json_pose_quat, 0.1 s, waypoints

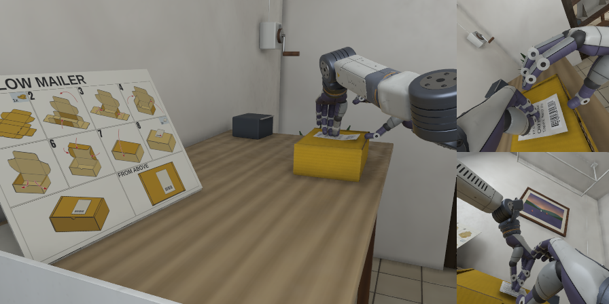R 524 -22 918, 93 20 -32, 34 -10 93, 82, tips 16 -7 121, 21 89 126, 4 90 126, -12 90 122, -27 91 108. L 591 -12 873, 3 -11 -99, -25 96 -11, 0, tips 13 -45 122, 20 -51 126, 4 -49 124, -12 -51 122, -28 -90 109. Base. Camera 415 1091 1079, 40 -89 -24, -91 -41 0
{"right": {"position": [0.524, -0.022, 0.918], "rotation": [0.325, 0.561, 0.588, 0.484], "gripper": 0.082, "thumb": [0.016, -0.007, 0.121], "index": [0.021, 0.089, 0.126], "middle": [0.004, 0.090, 0.126], "ring": [-0.012, 0.090, 0.122], "little": [-0.027, 0.091, 0.108]}, "left": {"position": [0.591, -0.012, 0.873], "rotation": [0.008, -0.129, 0.990, -0.056], "gripper": 0.000, "thumb": [0.013, -0.045, 0.122], "index": [0.020, -0.051, 0.126], "middle": [0.004, -0.049, 0.124], "ring": [-0.012, -0.051, 0.122], "little": [-0.028, -0.090, 0.109]}, "base": [0.000, 0.000, 0.000]}

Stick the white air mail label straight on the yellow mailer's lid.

{"right": {"position": [0.543, -0.090, 0.928], "rotation": [0.282, 0.554, 0.655, 0.429], "gripper": 0.074, "thumb": [0.015, 0.003, 0.124], "index": [0.021, 0.090, 0.126], "middle": [0.004, 0.089, 0.126], "ring": [-0.012, 0.090, 0.121], "little": [-0.027, 0.091, 0.109]}, "left": {"rotation": [0.004, -0.134, 0.990, -0.053], "thumb": [0.017, -0.057, 0.118], "index": [0.020, -0.041, 0.121], "middle": [0.004, -0.046, 0.123], "little": [-0.027, -0.090, 0.109]}}
